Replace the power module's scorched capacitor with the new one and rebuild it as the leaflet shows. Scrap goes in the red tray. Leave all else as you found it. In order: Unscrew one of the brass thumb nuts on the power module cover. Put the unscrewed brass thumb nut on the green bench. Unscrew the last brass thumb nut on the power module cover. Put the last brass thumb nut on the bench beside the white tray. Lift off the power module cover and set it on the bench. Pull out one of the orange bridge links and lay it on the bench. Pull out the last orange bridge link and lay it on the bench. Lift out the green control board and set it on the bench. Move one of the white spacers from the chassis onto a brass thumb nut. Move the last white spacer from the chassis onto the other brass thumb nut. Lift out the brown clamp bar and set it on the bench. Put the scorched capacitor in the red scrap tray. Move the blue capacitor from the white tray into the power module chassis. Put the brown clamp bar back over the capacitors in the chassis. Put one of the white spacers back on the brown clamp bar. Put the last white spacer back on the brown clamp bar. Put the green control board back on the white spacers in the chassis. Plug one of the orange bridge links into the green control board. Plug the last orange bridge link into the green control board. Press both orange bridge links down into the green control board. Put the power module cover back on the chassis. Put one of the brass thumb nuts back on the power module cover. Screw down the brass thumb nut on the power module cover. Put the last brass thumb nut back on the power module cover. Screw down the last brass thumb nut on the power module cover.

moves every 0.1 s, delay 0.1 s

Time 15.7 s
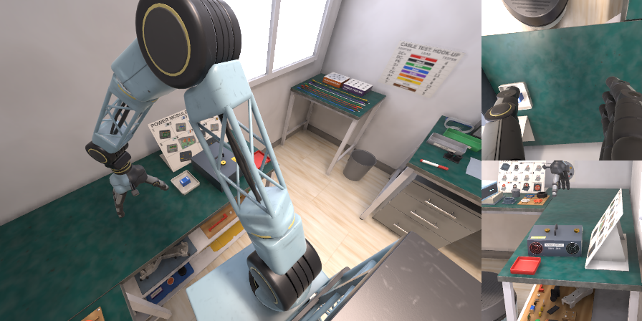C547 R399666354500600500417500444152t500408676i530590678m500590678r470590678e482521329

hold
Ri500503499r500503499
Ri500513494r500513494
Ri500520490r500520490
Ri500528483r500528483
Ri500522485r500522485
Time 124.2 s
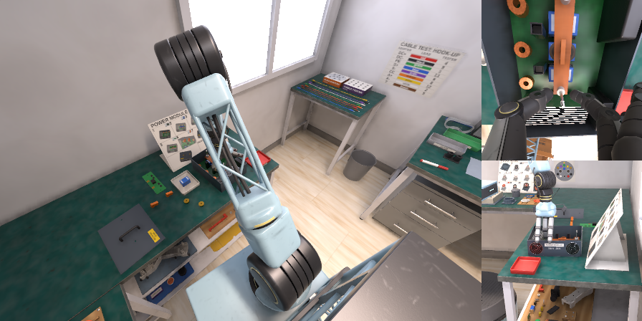C547 R476700425505600506568492572030t500472675i530625657m500526678r470623658e475538352

hold
R500500500
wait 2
R500500500
hold
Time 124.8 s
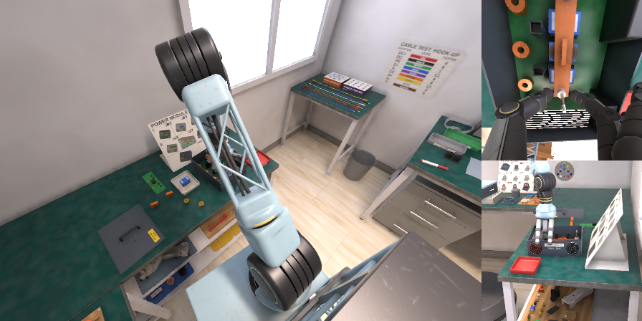C547 R475701425505600506568492572030t500472675i530625657m500526678r470623658e475538352

hold
Rt500504502m500497501
hold
Rt500505501
Rt500507500m500497501
Rt500508499m500497501
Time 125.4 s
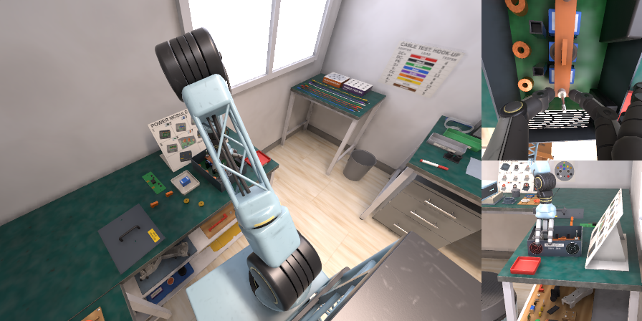C547 R475701425505600506568492572023t500476677i530625657m500523679r470623658e475538352

Rt500508498m500496500
Rt500510497m500496500
Rt500511496m500495499
Rt500511496
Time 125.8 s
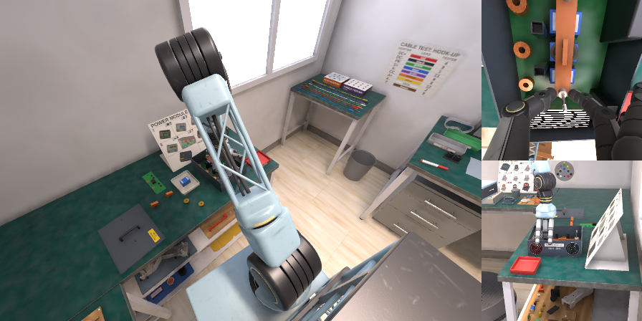C547 R475701425505600506568492573019t500480677i530625657m500522680r470623658e475538352

Rt500511496
Rt500510497
Rt500508498
hold
R501500502
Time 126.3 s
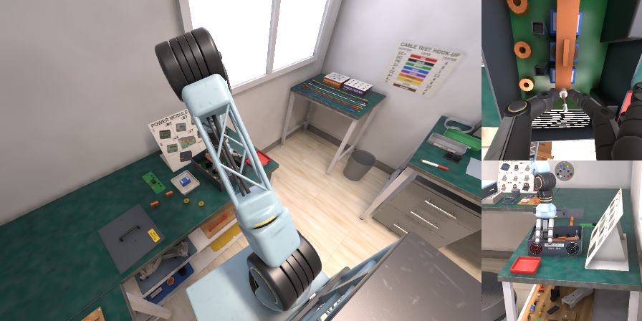C547 R475700425505600506568492573012t500485675i530625657m500520680r470623658e475538352

R501499502
Rt500498500
R502498502t500497500
R501498502t500496501
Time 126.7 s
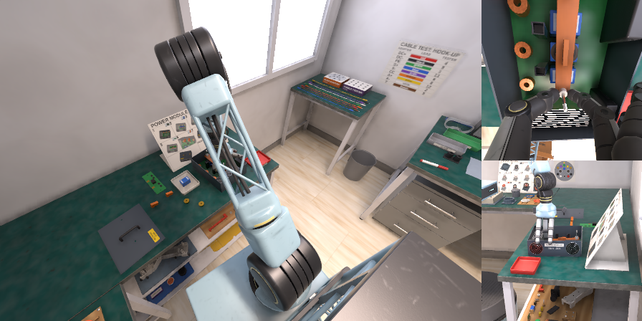C547 R475700425505600506568492572013t500482676i530625657m500519679r470623658e475538352

R500498501m500497499
R499497500t500501500m500498500
R500495500t500504499
R501491500t500507499m500498500
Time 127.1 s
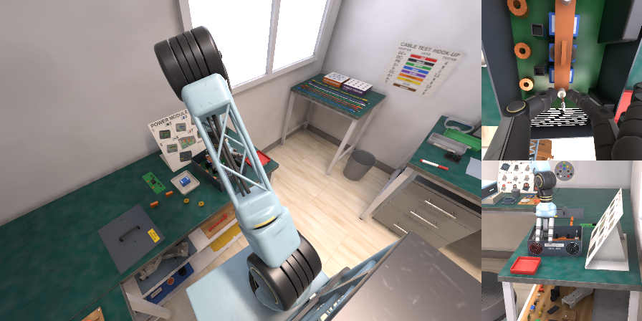C547 R475698425505600506568492572014t500481677i530625657m500518679r470623658e475537351

R501488500t500509498m500497499
R501485500t500509497
R501484500t500509496m500496499
R501483501
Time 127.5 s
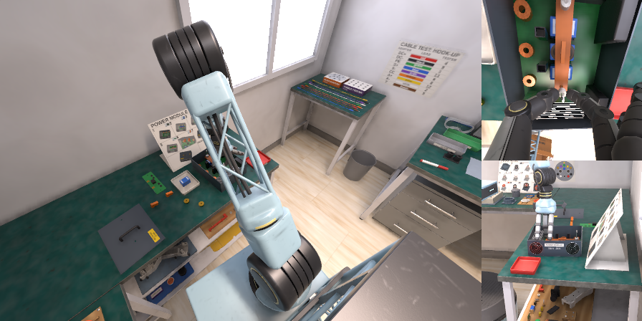C547 R475693425505600506568492573011t500484676i530625657m500518680r470623658e476534348

R501483502e498494490
R501483502e498494489
R501484502e501494491
R501490501e502496495
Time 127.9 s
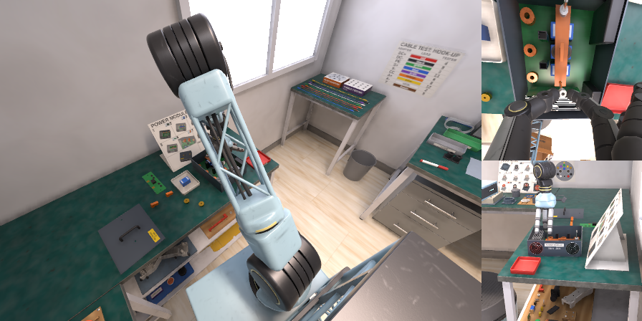C547 R476686425505600506568492572011t500485675i530625657m500519680r470623658e477531343

R500496500e501499498
hold
hold
R496498494500503499500
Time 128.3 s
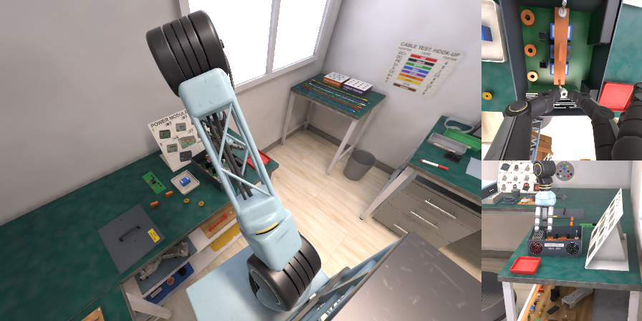C547 R475685425505600506568492572011t500486675i530625657m500520680r470623658e477531343

R492497486500506499500
R487497477500509500500
R483499470500512500500
R479500463500515499500
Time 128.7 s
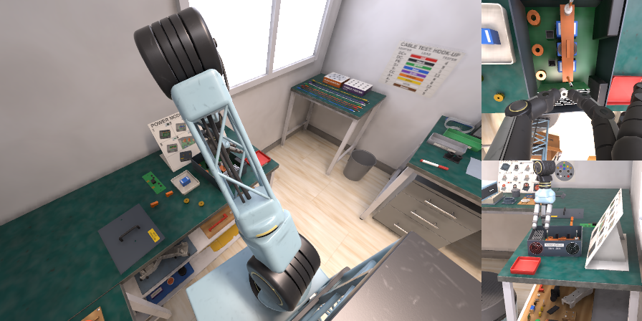C547 R470684416506600505577492563011t500486675i530625657m500520680r470623658e473529335

R475501458500516499500
R476504457500517499500
R477509458500517499500
R478514458500517499500
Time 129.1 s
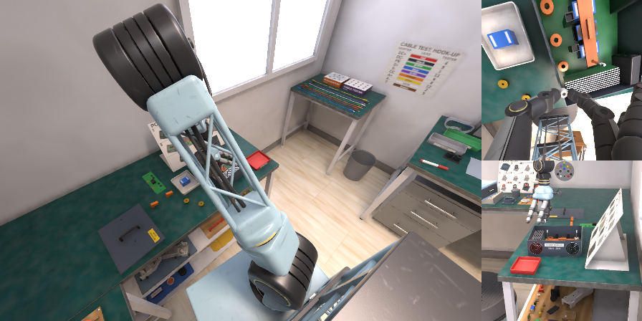C547 R462685401508600504589491544011t500486675i530625657m500520680r470623658e467527326

R480518459500517499500
R481520463499517499500
R481521467499516499500
R484520473500513500500
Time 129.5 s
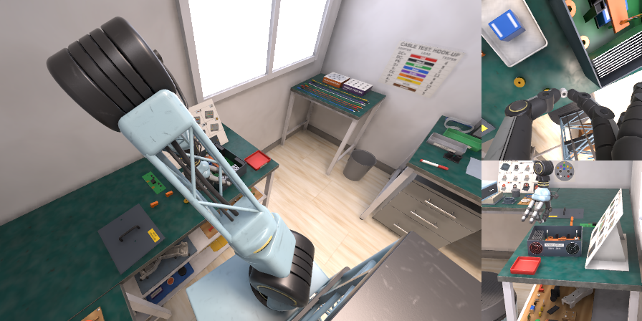C547 R452694382511599502598489517011t500486675i530625657m500520680r470623658e455531314

R487518477500511500500
R492515482500509500500
R495512486500507500500
R498507492
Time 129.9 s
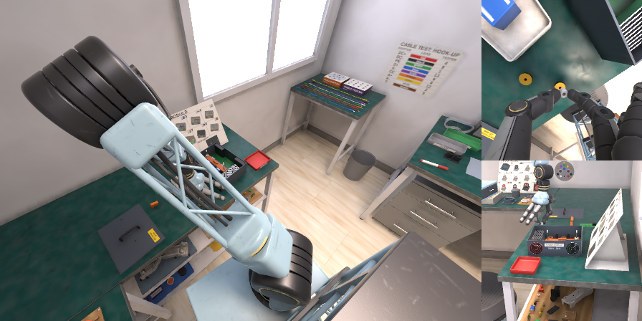C547 R449700374511599501599489504011t500486675i530625657m500520680r470623658e450534312

hold
R500500500
hold
R500501500
R500507501
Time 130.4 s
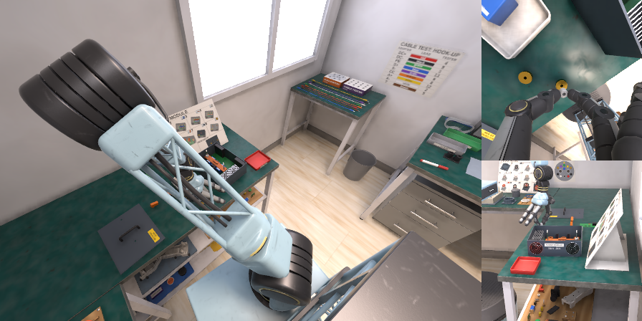C547 R448701373511599500599489503011t500486675i530625657m500520680r470623658e449535312

R501512501
R500512501
R500508501
R500504500
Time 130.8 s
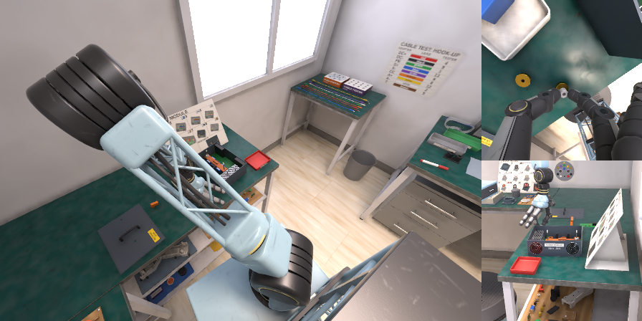C547 R448705373511599500599489503011t500486675i530625657m500520680r470623658e447537314

hold
hold
hold
Rt500498501m500495499
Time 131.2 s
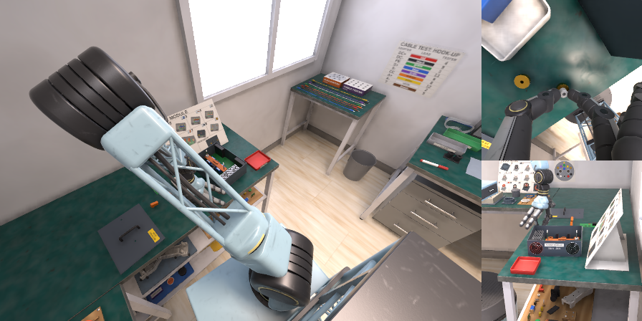C547 R448706373511599500599489503011t500486675i530625657m500520680r470623658e447538315

Rt500499500m500498499r500501500
Rm500501500
hold
Rt500500499m500502500
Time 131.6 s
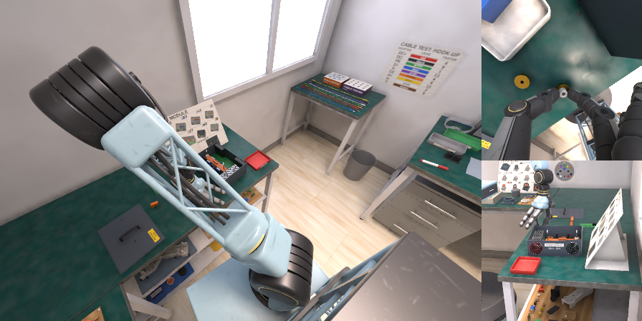C547 R448706373511599500599489503013t500484675i530625657m500521680r470623658e447538315

Rr500499501
Rt500497500m500503500
Rt500493500m500504499r500501500
Rt500489501m500505498
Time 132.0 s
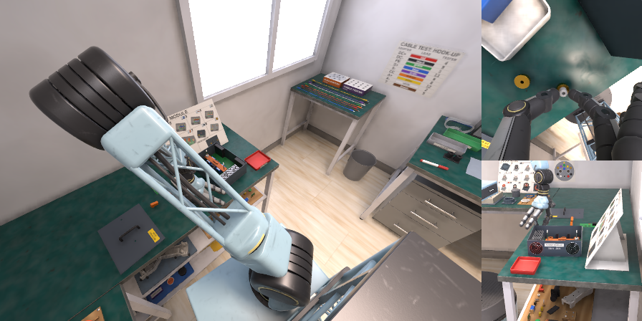C547 R448706373511599500599489503018t500482675i530625657m500524680r470623658e447538315

Rm500503498r500501499
Rt500493501m500501499
R500498500
R500489500500499500500r500503497
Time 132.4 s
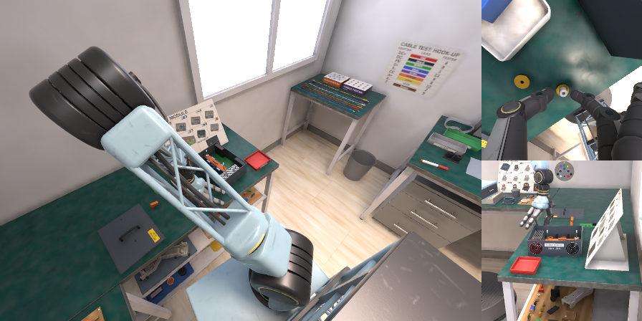C547 R448706373511599500599489503029t500474676i530625657m500526678r470622659e447538315

R500479502500497500500
R500469511500493500500
R500465523500489500500
R500468536500487500500
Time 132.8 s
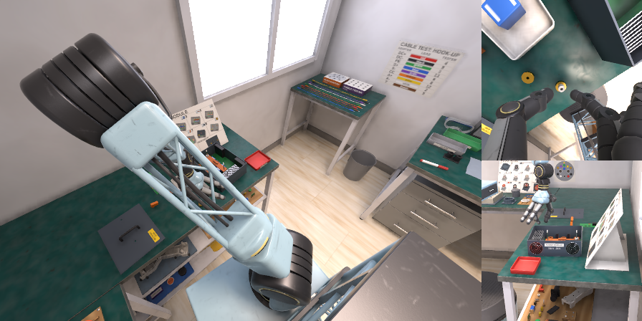C547 R448696377511599501599489510030t500473676i530625657m500526678r470622659e451533311

R501474546500486500500
R501481554500485501500
R501486557500485501500
R501491555499486500500
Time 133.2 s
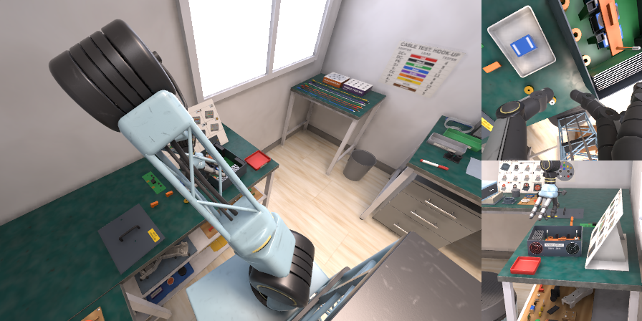C547 R448686397509599503595490531030t500472676i530625657m500526678r470622659e457530317

R500493554500486500500
R499495554500486501500
R501495555500485501500
R502498554500485501500
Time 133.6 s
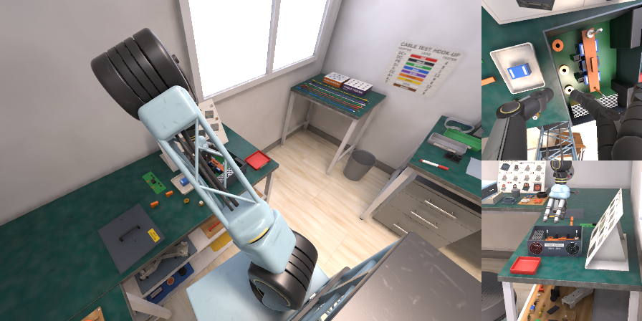C547 R448682423509600504584491553030t500472676i530625657m500526678r470622659e459537335

R503500553500486501500
R503501548500488502500
R503502541500490502500
R502502532501492501500
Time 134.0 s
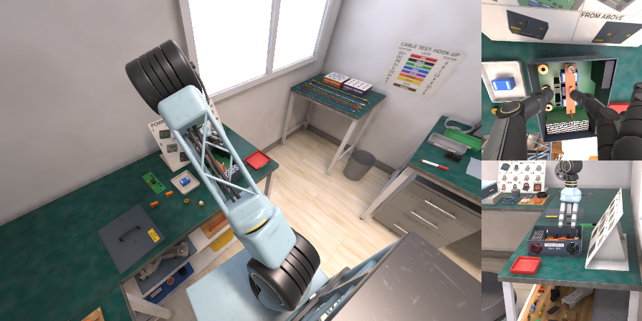C547 R449683442507600504574492567030t500472676i530625657m500526678r470622659e462543346

R500501523501494501500
R499501513501496500500
hold
hold
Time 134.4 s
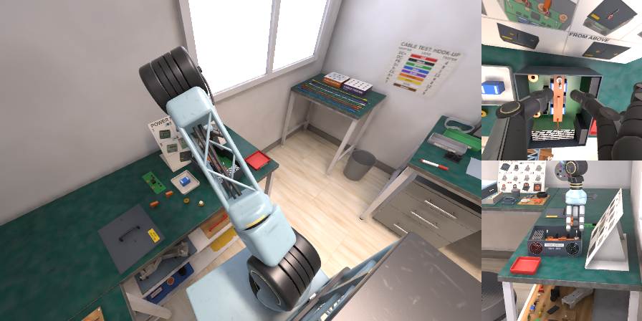C547 R449683450506600505568492573030t500472676i530625657m500526678r470622659e463548354

hold
R499509500
R498518501500501501500
R497525502
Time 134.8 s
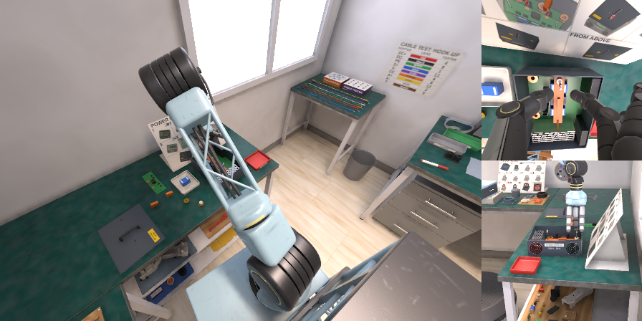C547 R448686450506600506568492573030t500472676i530625657m500526678r470622659e463548354

R499526502
R500523501
R500520500
R500515500
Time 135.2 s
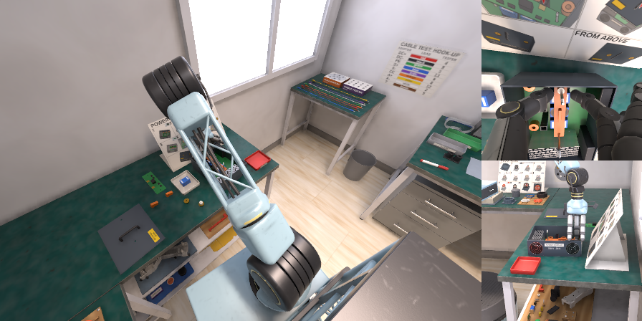C547 R448697451505600505569492572030t500472676i530625657m500526678r470622659e460555359

R500511499
R500505499
hold
hold
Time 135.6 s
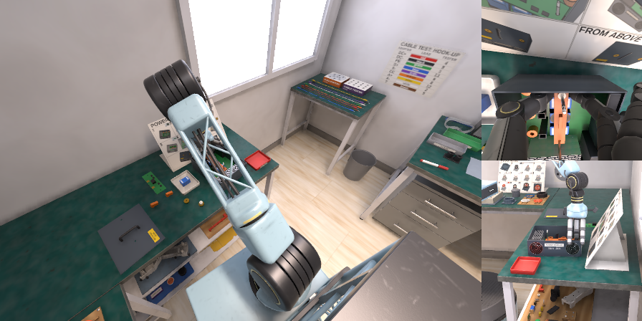C547 R448700451505600505569492572030t500472676i530625657m500526678r470622659e460556360

R500500500
Rt500505501m500497501
hold
Rt500505501m500497501
Rt500507499m500496500
